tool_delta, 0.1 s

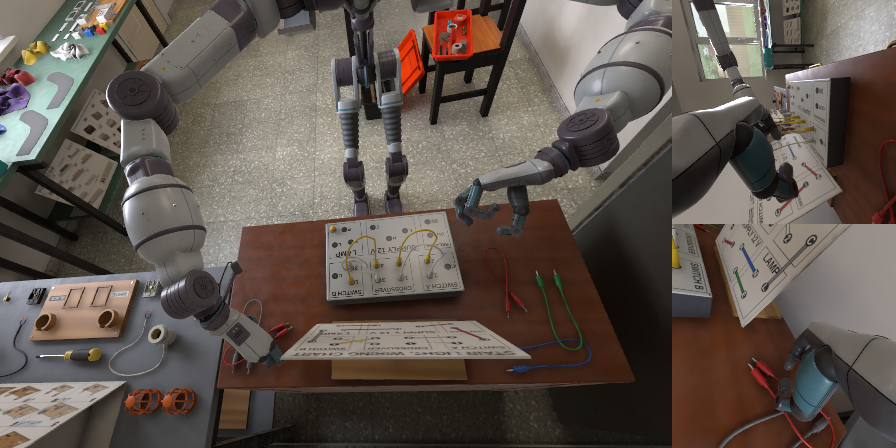R -292 785 115, 1 100 -1, 70 -1 -71, 8, tips 24 39 134, 26 79 135, 9 54 93. L 221 634 316, -35 54 -76, 92 4 -39, 28, tips 24 -24 134, 24 -92 135, 9 -54 93. Base. Camera 799, -14 86 49, 99 16 0

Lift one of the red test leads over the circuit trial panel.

R502496505501499507501t500500500i500500500m499500500 L500500500500500500501t500501501i500500500m500500500 B500500500
